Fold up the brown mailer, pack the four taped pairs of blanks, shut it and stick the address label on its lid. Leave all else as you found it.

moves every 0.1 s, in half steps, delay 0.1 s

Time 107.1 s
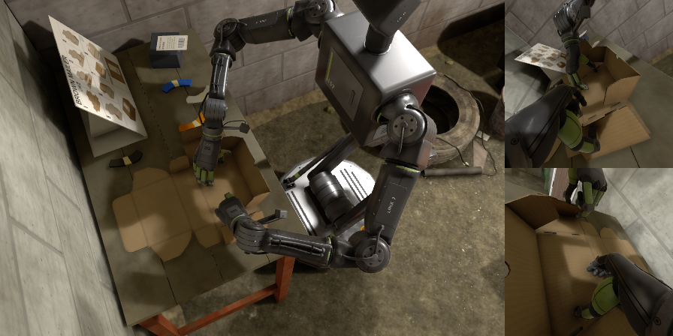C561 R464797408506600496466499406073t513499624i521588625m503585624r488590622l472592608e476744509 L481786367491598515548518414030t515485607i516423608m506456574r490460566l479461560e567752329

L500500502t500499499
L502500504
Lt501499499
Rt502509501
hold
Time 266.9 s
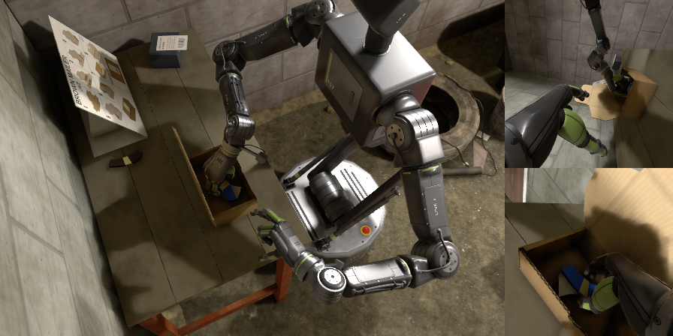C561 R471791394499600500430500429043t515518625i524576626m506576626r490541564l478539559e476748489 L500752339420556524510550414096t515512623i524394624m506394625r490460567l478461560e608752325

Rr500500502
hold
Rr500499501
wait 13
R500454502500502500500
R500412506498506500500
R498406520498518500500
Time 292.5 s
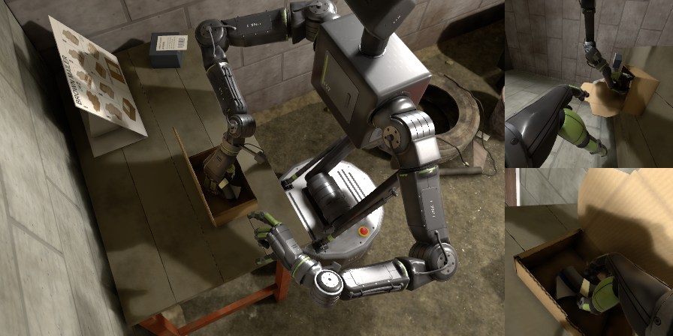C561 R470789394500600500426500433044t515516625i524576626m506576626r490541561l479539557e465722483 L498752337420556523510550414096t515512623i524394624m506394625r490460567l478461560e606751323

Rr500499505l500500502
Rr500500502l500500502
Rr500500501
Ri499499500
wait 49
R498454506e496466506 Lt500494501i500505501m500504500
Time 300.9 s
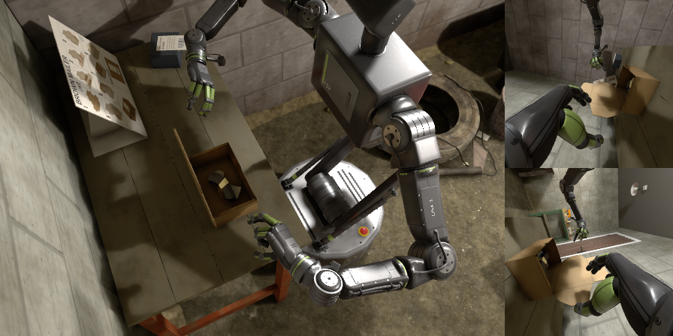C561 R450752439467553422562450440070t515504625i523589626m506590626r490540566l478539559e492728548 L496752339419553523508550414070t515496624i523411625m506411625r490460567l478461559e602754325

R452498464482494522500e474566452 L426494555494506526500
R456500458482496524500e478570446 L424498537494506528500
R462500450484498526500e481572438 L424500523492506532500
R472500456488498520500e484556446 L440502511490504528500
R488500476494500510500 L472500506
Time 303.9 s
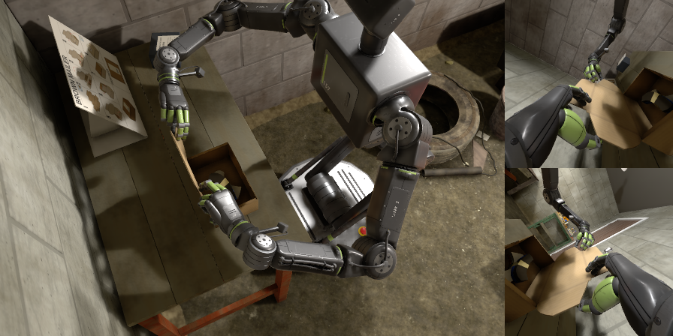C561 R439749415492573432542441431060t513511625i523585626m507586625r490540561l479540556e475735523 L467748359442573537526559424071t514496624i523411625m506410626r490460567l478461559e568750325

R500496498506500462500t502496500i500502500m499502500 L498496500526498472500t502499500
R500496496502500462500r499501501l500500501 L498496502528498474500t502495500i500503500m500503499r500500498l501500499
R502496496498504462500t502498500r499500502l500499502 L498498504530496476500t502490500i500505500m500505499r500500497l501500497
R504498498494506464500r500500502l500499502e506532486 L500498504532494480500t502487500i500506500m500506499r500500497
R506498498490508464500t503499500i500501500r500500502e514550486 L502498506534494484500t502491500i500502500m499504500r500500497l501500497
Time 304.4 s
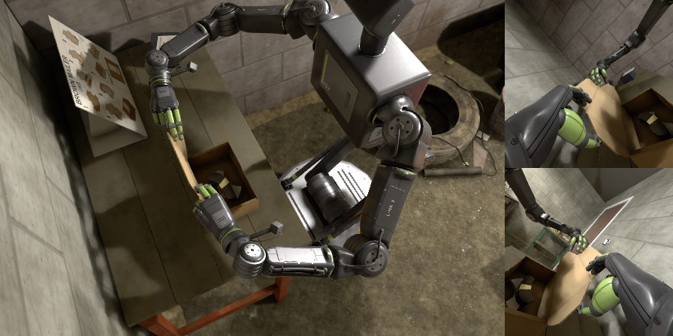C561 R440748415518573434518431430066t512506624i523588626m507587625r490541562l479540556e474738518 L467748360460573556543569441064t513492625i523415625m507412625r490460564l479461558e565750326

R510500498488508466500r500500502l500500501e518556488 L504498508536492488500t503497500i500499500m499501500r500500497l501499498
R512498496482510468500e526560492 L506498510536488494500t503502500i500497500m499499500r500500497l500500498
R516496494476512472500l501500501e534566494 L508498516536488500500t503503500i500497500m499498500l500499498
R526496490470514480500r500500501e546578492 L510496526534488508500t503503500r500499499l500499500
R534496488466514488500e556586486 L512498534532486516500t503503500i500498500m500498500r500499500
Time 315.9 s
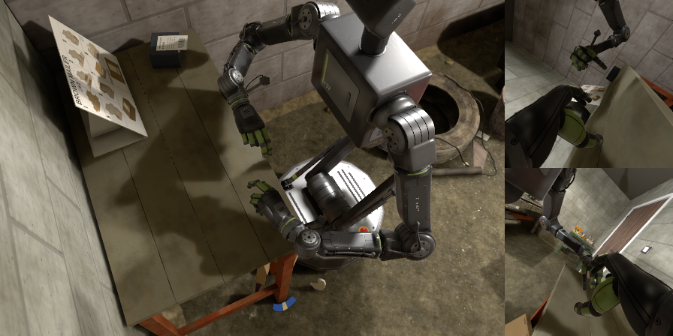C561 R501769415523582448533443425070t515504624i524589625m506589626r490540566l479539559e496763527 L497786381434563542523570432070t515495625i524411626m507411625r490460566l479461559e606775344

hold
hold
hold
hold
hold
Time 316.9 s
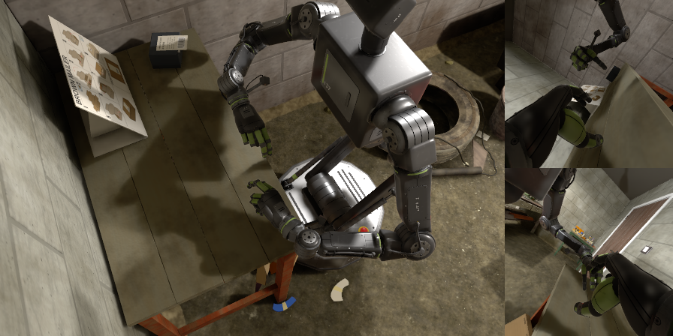C561 R501769415523582448533443425070t515504624i524589625m506589626r490540566l479539559e496763527 L497786381434563542523570432070t515495625i524411626m507411625r490460566l479461559e606775344

R502500546500504500500 L518486480504504488500
R501500590500506500500 L538472460506508478500
R503500604500506500500 L546468456506510476500
R503500598500506500500 L548472458508510478500
R503502586500504500500 L542478460508510480500
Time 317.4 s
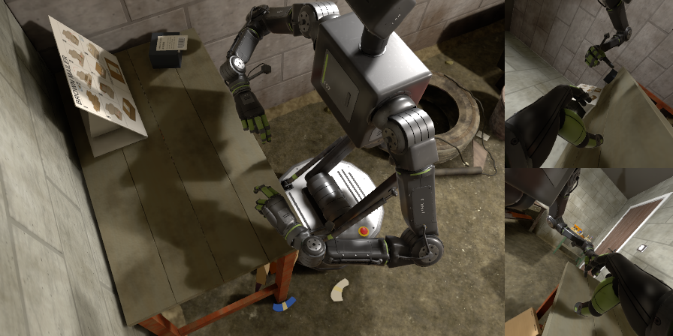C561 R501769433521582447529443423070t515504624i524589625m506589626r490540566l479539559e506751549 L505781373447569549529569434070t515495625i524411626m507411625r490460566l479461559e609766335

R503504574500504500500e537416564 L538484464508508480500
R499504564500504500500e530414552 L536488466506506482500t500511500i500490500m500490500
R500504556500504500500e532434538 L536492470504506484500t500516498i500484499m500483500
R502504550e544474526 L534494472504506486500t500514498
R502506554500502500500e566510521 L538498470502504488500
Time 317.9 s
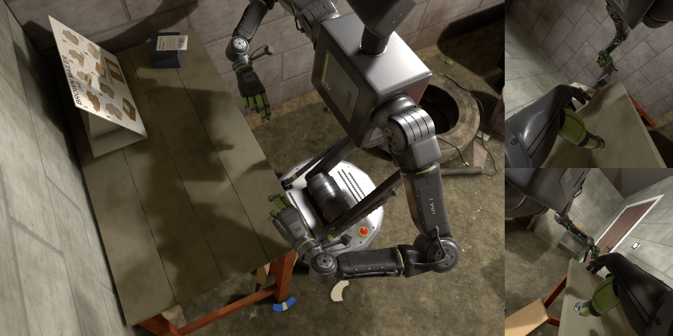C561 R501770451518582445526443422070t515504624i524589625m506589626r490540566l479539559e517733562 L516778364462574556536567436094t515507624i524398625m507398625r490460566l479461559e614758330

R499508564500506500500e586526517 L554500460500498492500i500498499
R499510570502508500500e596530513 L568502455498494496500i500499500
R499512570502508500500e594542499 L578504453496494496500
R497514566502506500500e586550489 L582504451494494496500
R495516560502506498500e570544485 L582508449496494496500
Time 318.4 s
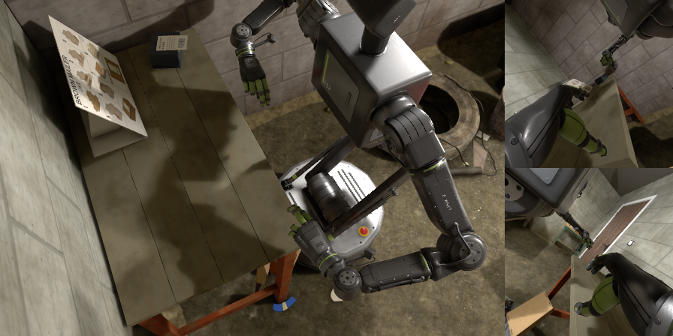C561 R501773469514582444521442421070t515504624i524589625m506589626r490540566l479539559e542743563 L534778352465577554542564436096t515512623i524394624m507394625r490460566l479461559e629746330

R496522554502508498500e560538481 L580510451496492496500
R496534552504508500500e554532480 L578512455494492496500
R496548552506508500500 L576514461494494496500
R496564550508510500500 L566516467496494496500e534514540
R496578544508510500500 L556516474496492496500e526526542
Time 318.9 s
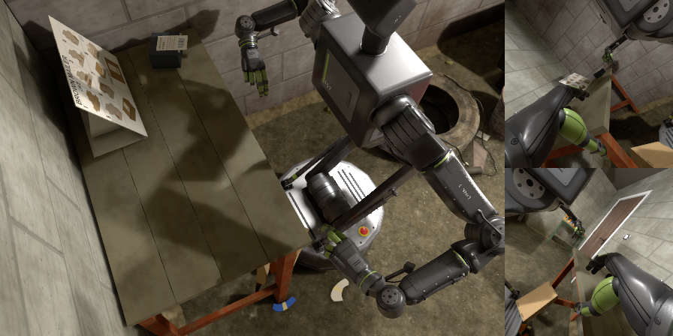C561 R500783484510583446515445418070t515504624i524589625m506589626r490540566l479539559e556750559 L555781340463580548548560436096t515512623i524394624m507394625r490460566l479461559e642744340

R496584536506508500500 L542518486496492496500
R496586528506508502500 L530520494496492496500
R496584518508510502500 L520524502494492494500
R498580508508510500500 L514532506494492492500
R498578502508510500500e506518486 L510542508494492494500
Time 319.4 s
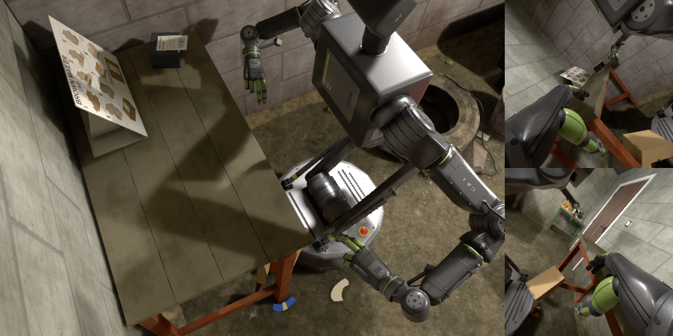C561 R500806492505587450507450414070t515504624i524589625m506589626r490540566l479539559e560756554 L565788337463583541556555438096t515512623i524394624m507394625r490460566l479461559e648747348

R498576498510512500500 L510550508494490494500
R498576496510512500500 L510558508494490494500
R498580496508510500500 L510566508494490494500
R498580494508510502500 L508572506494490494500e500516516
R498582492510510502500 L508580506494490492500e496518514
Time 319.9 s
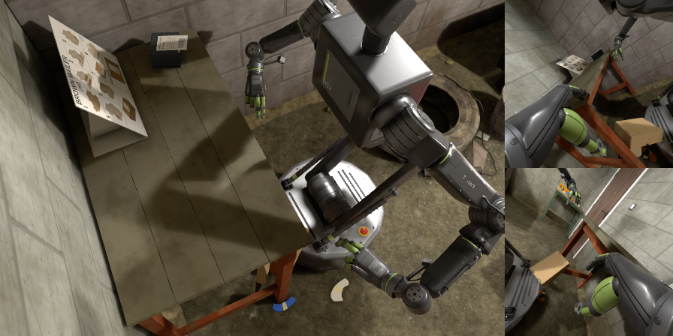C561 R500828492500590457499457410070t515504624i524589625m506589626r490540566l479539559e560764548 L568804339464587533564549441096t515512623i524394624m507394625r490460566l479461559e649752354

R498582488510510500500 L508588504494492492500e492524514
R498572488508510500500 L506592504494492494500
R500540492 L504596504494490494500
L502602506494490494500
L500604504492490494500
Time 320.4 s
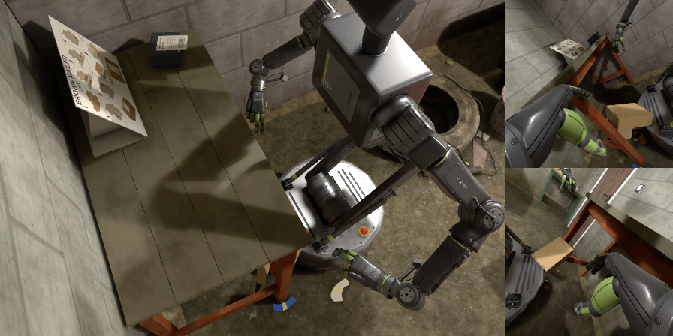C561 R500845490497593463492462408070t515504624i524589625m506589626r490540566l479539559e560770542 L570829340467591526572542445096t515512623i524394624m507394625r490460566l479461559e644762359

R498498502 L500592502494492494500e470538512
L500552502496496496500
L500514500
hold
hold
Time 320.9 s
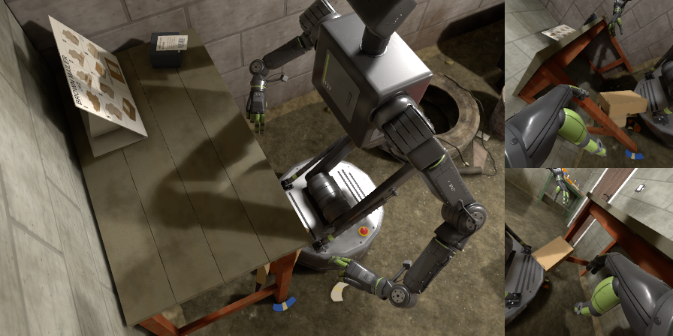C561 R500845490497593463492463408070t515504624i524589625m506589626r490540566l479539559e560770542 L570845340469593521576538447096t515512623i524394624m507394625r490460566l479461559e640767360

hold
hold
R496500500 L496498498
hold
hold
R498500500
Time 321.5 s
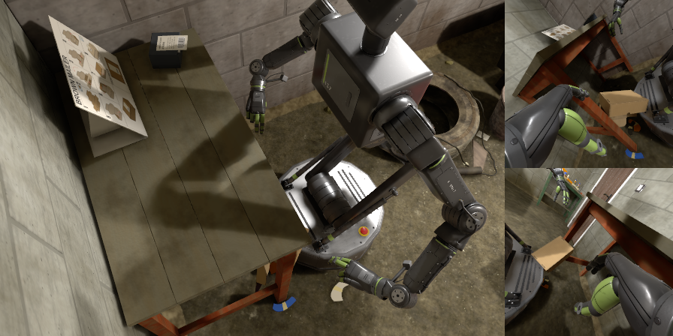C561 R500845490497593463492463408070t515504624i524589625m506589626r490540566l479539559e560770542 L570845340469593521576538447096t515512623i524394624m507394625r490460566l479461559e640767360

hold
hold
R498500498
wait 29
R498504500 L498506500
R498516500e500512502 L498516500e500514500
R500528500e500528504 L498528500e502528500
R500540500e502540502 L500538500e502540500
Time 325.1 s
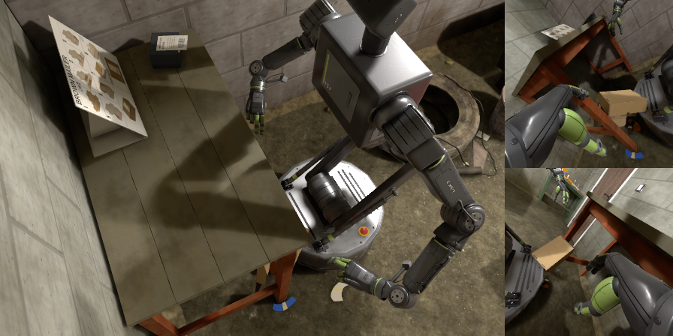C561 R499848490497593463492463408070t515504624i524589625m506589626r490540566l479539559e559773542 L570848340469593521576538447096t515512623i524394624m507394625r490460566l479461559e639771360

R500548500e500546496 L500548498e498546502
R498552500e498548496 L500552500e494548502
R498546500e498542498 L498544500e498544500
R498540500e500540500 L498540500e500540500
R500538500e502538500 L498538498e500540500
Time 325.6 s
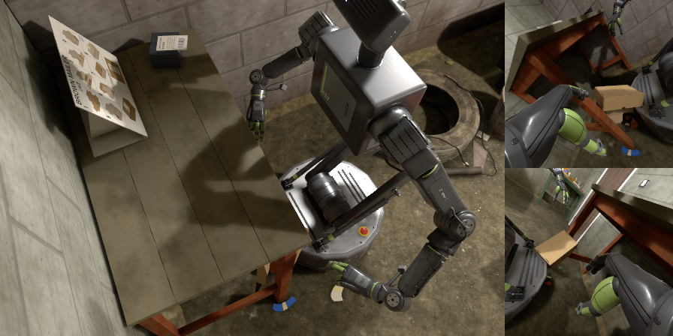C561 R499861490497593463492462408070t515504624i524589625m506589626r490540566l479539559e559786542 L570861340469593521576538447096t515512623i524394624m507394625r490460566l479461559e638783360

R500540500e502540500 L498538498e500540500
R498540500e502540500 L498538500e502540500
R498538500e502540502 L500538500e504540500
R498538500e502540502 L500540500e502540500
R498538500e502540502 L498538500e502540500
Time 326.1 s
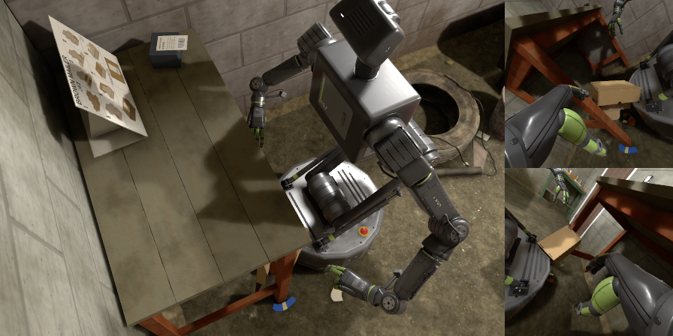C561 R499872490497593463492463408070t515504624i524589625m506589626r490540566l479539559e559797542 L570872340469593521576538447096t515512623i524394624m507394625r490460566l479461559e639794360

R498542500e500540500 L498540500e502542500
R500540500e502540500 L500540500e502540502
R500532500e504536504 L498534500e504536500
R500522500e504528506 L498522500e508528500
hold
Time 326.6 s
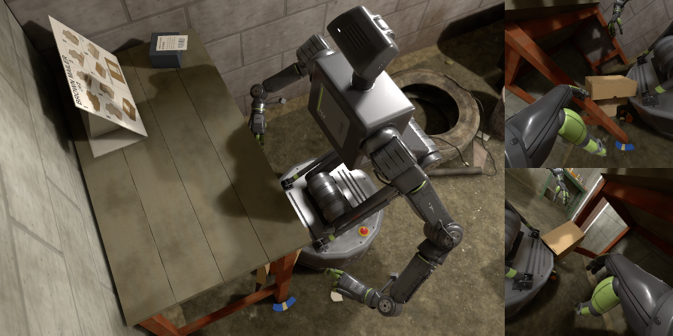C561 R499882490497593463492463408070t515504624i524589625m506589626r490540566l479539559e559807543 L570882340469593521576538447096t515512623i524394624m507394625r490460566l479461559e639804360

hold
hold
hold
hold
hold
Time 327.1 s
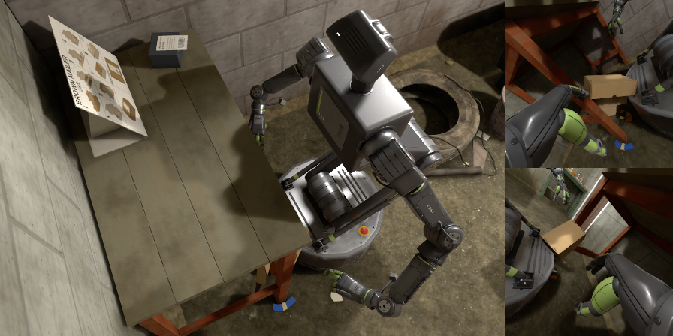C561 R499883490497593463492463408070t515504624i524589625m506589626r490540566l479539559e559807543 L570882340469593521576538447096t515512623i524394624m507394625r490460566l479461560e639804360

hold
Li499500500r500500503l500500501
Li498500500m499500500r499501521l501503511
Li498500500m498500500r497476549l499493536
Li498500500m498500500r496445552l495462547
Lr498434532l490436531
Lr500461508l494444507
Lr501483498l498473495
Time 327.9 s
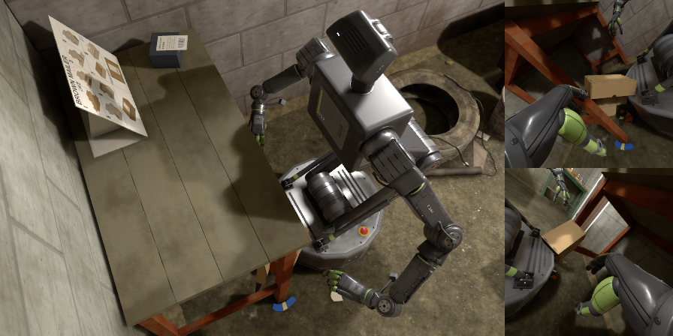C561 R499883490497593463492463408070t515504624i524589625m506589626r490540566l479539559e559807543 L570882340469593521576538447096t515512623i521394624m504394625r487404624l472414610e639804360

Lr500493498l501490495
L500500498506496498500
L500500498516486494500
L498500498524480490500
L496502498526480490500
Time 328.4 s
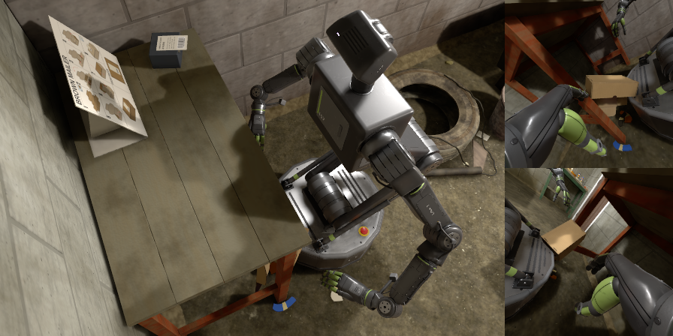C561 R499883490497593463492463408070t515504624i524589625m506589626r490540566l479539559e559807543 L570883340470592527580539455096t515512623i521394624m504394625r487394621l472396603e639805360

L498502498526480492500
L498502498526478492500
L498504498526478490500
L498504500526480490500
L498504502526480490500
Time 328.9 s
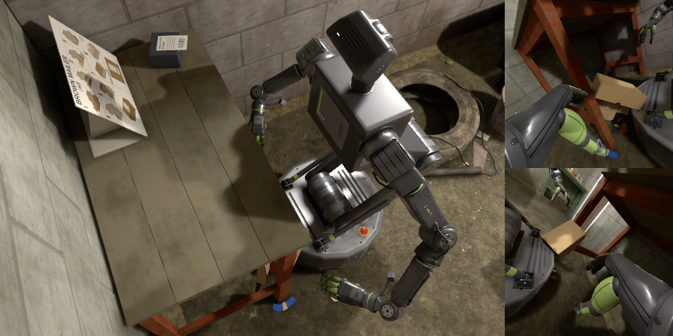C561 R499883490497593463492463408070t515504624i524589625m506589626r490540566l479539559e559807543 L570883340471585543590540482096t515512623i521394624m504394625r487394621l472396602e636807360

L496504502526480492500
L496506502526480492500
L498506502526478490500
L498506504526478490500
L498506504524480492500
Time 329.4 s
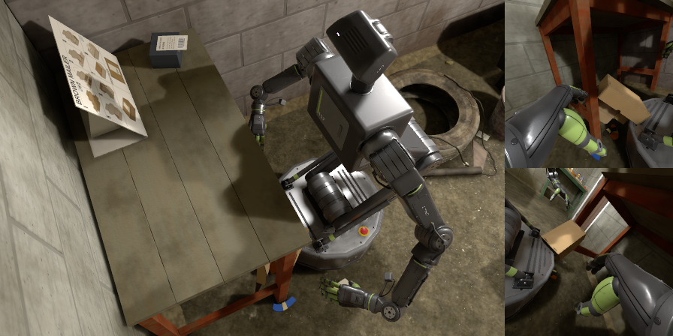C561 R499883490497593463492463408070t515504624i524589625m506589626r490540566l479539559e559807543 L569884341467575558594533510096t515512623i521394624m504394625r487394621l472396602e634810361

L498508504526480490500
L496508504526480490500
L496510506526480490500
L496510506526478492500
L496510508526478492500
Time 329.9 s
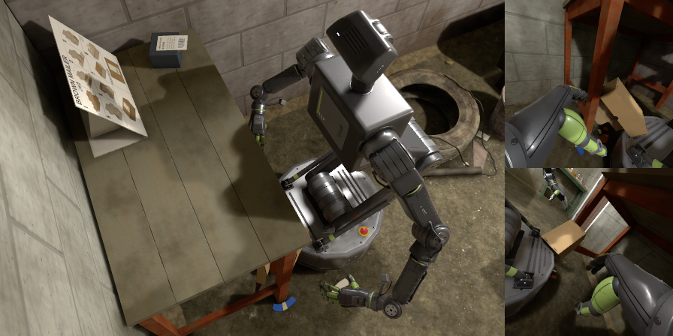C561 R499883490497593463492463408070t515504624i524589625m506589626r490540566l479539559e559807543 L568886343461562568592520535096t515512623i521394624m504394625r487394621l472396602e632812364

L496508508524480490500e504502508
L496510508526480490500e506500508
L496510510526480490500e502504512
L496512510526478490500e502504516
L496510510526478490500
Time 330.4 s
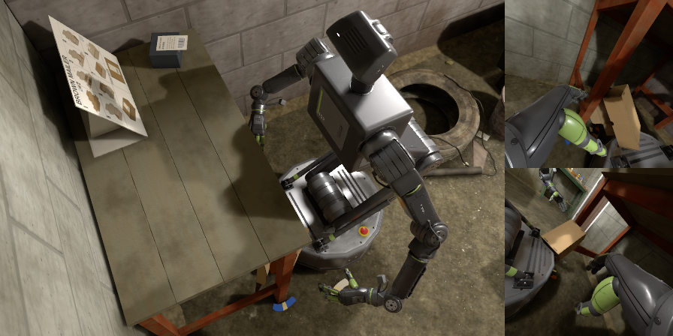C561 R499883490497593463492463408070t515504624i524589625m506589626r490540566l479539559e559807543 L567889346451548573583501555096t515512623i521394624m504394625r487394621l472396602e633813367

L494512512526480492500
L494512514526480492500
L494512514526478490500
L494512514524480490500
L494512514524480492500
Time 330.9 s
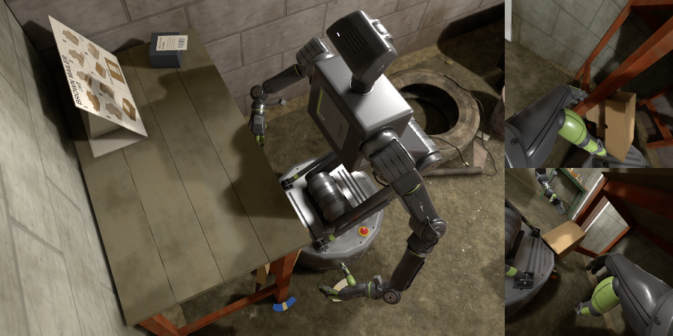C561 R499883490497593463492463408070t515504624i524589625m506589626r490540566l479539559e559807543 L565892349440534572570479568096t515512623i521394624m504394625r487394621l472396602e633814371

L494512514526480492500
L492514516526478490500
L492514518526478490500
L492514518526480490500
L492514520526480490500
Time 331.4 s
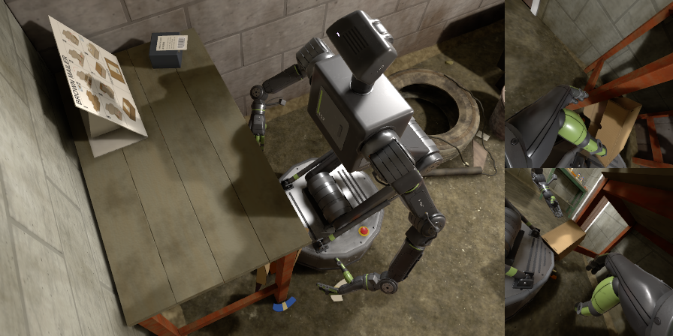C561 R499883490497593463492463408070t515504624i524589625m506589626r490540566l479539559e559807543 L563895353428522566553456572096t515512623i521394624m504394625r487394621l472396602e634815377

L492512520526480492500
L490512520526480492500
L490514520526478490500
L490514522526478490500
L488514524524482492500
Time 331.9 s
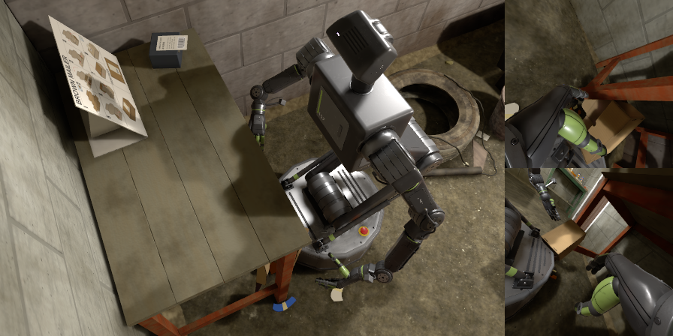C561 R499883490497593463492463408070t515504624i524589625m506589626r490540566l479539559e559807543 L560899358417513555534434567096t515512623i521394624m504394625r487394621l472396602e635815382

L484516524520484492500
L464518528516488494500
L432522539
L428518535
L460508520
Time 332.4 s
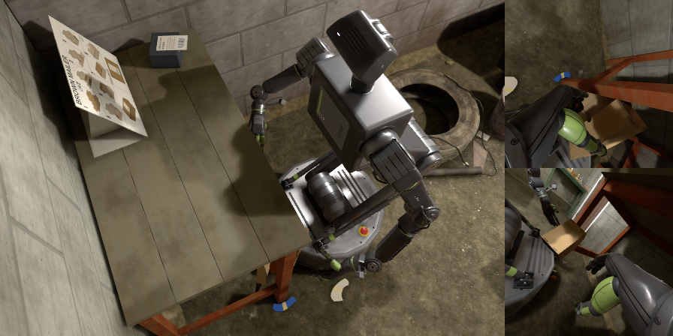C561 R499883490497593463492463408070t515504624i524589625m506589626r490540566l479539559e559807543 L549904367412509547525424560096t515512623i521394624m504394625r487394621l472396602e629820387

L492502504
L500500500
hold
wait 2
L500502500
hold
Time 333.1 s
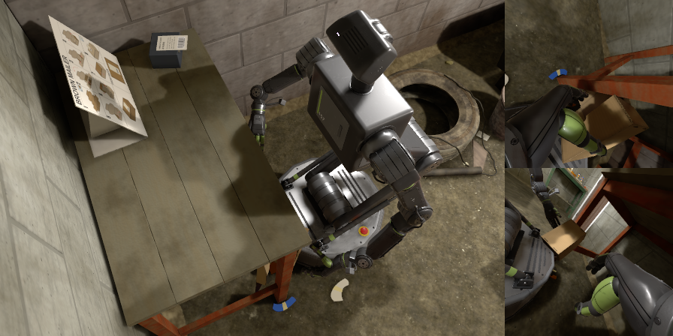C561 R499883490497593463492463408070t515504624i524589625m506589626r490540566l479539559e559807543 L546905368413510547524424560096t515512623i521394624m504394625r487394621l472396602e628820387

hold
hold
L484500510t500498501i500503501m500503500r500503500l500502501
L470500520502500502500t500495501i500505501m500506500r500505500l500503502
L466500522502500504500r500505500
L470502518502500504500t500497501i500504501m500502501l500502501
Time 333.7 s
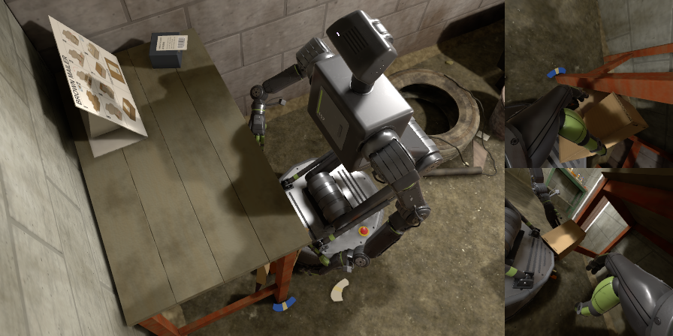C561 R499883490497593463492463408070t515504624i524589625m506589626r490540566l479539559e559807543 L542905371412508548525424560096t515510624i521398625m504398625r487397621l472398604e625822389

L472500516t500493502i500505501m500503500
L474500512t500501500i500501500m499500500
L478500510t500501500
L482502508m500499500
L490500504
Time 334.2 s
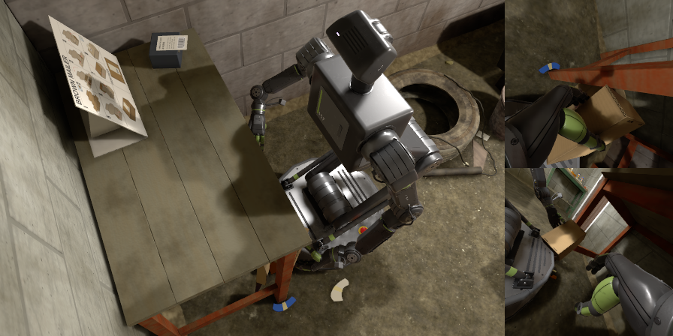C561 R499883490497593463492462408070t515504624i524589625m506589626r490540566l479539559e559807543 L535905375412506548527424559092t515507625i521401625m504400625r487399621l472400604e621823390

hold
L500500500
Lt500497500i500505500m500505500r500506500
hold
Lt500497500i500505500m500505500r500506500
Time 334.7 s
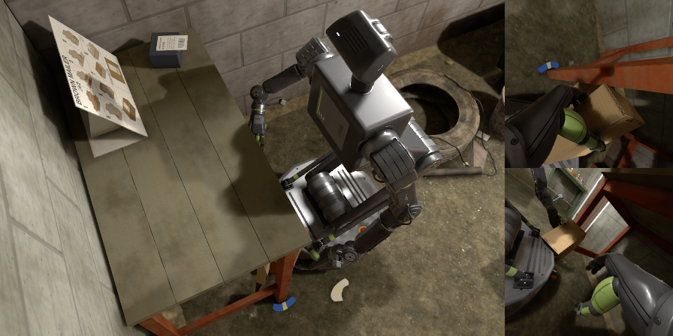C561 R499883490497593463492462408070t515504624i524589625m506589626r490540566l479539559e559807543 L535905376412507548526424559085t515504625i521404625m504403625r487404621l472400604e621823391

Lt500497500i500505500m500505500r500506500
Lt500497500i500505500m500505500r500506500
Lt500497500i500505500m500505500r500506500
Lt500497499i500505500m500505500r500506500l500497498
Li500505500m500505500r500506500
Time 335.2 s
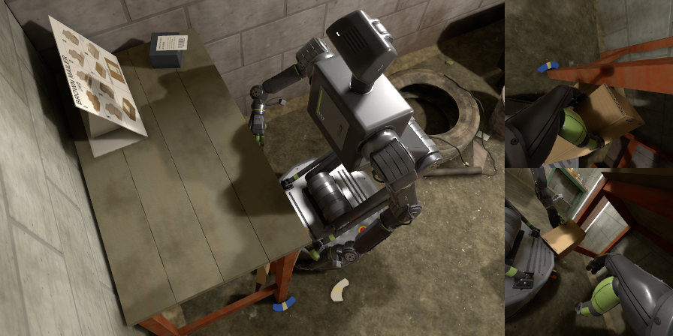C561 R499883490497593463492462408070t515504624i524589625m506589626r490540566l479539559e559807543 L535905376412507548526424559074t515500625i521412625m504411625r487412621l472399604e621823391

Lt500497500i500505500m500505500r500506500l500496498
Lt500494500i500505500m500505500r500501500
Lt500497500i500505500m500505500
Lt500499500i501500500m500505500
Lm500505500
